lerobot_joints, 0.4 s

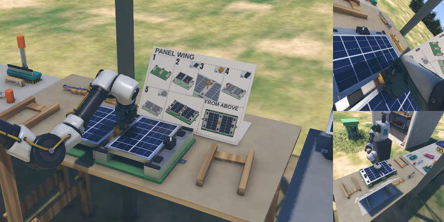R joints 34 36 84 55 -86 -33, 553 -401 70, -1 0 -100, 84 55 -1, 2, tips 18 35 105, 19 59 108, 7 44 71, -10 40 63, -21 39 57. Torso joints 340. Base. Camera -528 -1087 811, 80 38 -47, 44 -90 2
{"j1.pos": 33.6, "j2.pos": 35.5, "j3.pos": 84.3, "j4.pos": 54.6, "j5.pos": -86.2, "j6.pos": -32.8, "grip.pos": 2, "thumb_x.pos": 18.1, "thumb_y.pos": 34.9, "thumb_z.pos": 105.2, "index_x.pos": 19.0, "index_y.pos": 59.2, "index_z.pos": 108.1, "middle_x.pos": 6.6, "middle_y.pos": 44.0, "middle_z.pos": 71.5, "ring_x.pos": -9.8, "ring_y.pos": 40.4, "ring_z.pos": 63.0, "little_x.pos": -20.9, "little_y.pos": 39.2, "little_z.pos": 57.2, "t1.pos": 340.3, "forward.pos": 0.0, "left.pos": 0.0, "turn_left.pos": 0.0}

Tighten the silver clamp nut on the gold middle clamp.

{"j1.pos": 26.8, "j2.pos": 24.6, "j3.pos": 95.9, "j4.pos": 13.5, "j5.pos": -85.0, "j6.pos": 17.9, "grip.pos": 1, "thumb_x.pos": 17.9, "thumb_y.pos": 39.6, "thumb_z.pos": 103.4, "index_x.pos": 19.6, "index_y.pos": 51.3, "index_z.pos": 104.1, "middle_x.pos": 6.7, "middle_y.pos": 44.0, "middle_z.pos": 66.6, "ring_x.pos": -9.7, "ring_y.pos": 40.3, "ring_z.pos": 58.2, "little_x.pos": -20.6, "little_y.pos": 39.3, "little_z.pos": 53.6, "t1.pos": 340.2, "forward.pos": -0.2, "left.pos": 0.0, "turn_left.pos": 0.0}
